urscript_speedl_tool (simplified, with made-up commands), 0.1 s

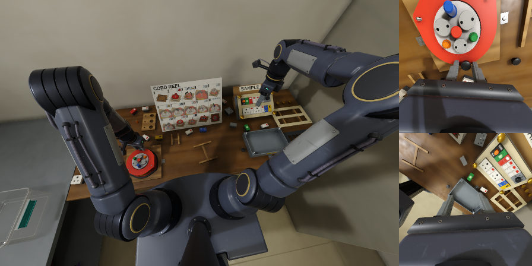R 297 473 458, 0 100 0, 58 0 81, 58. L -345 712 309, 0 100 0, -99 0 16, 31. Base. Camera 1588, 0 87 50, 100 0 0

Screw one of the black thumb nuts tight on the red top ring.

right: speedl(in_tool([0.000, 0.000, 0.000, 0.00, 0.00, 0.00]), a=5)
right: rq_move(120)
left: speedl(in_tool([0.000, 0.000, 0.000, 0.00, 0.00, 0.00]), a=5)
left: rq_move(229)
set_base([0.000, 0.000, 0.00])
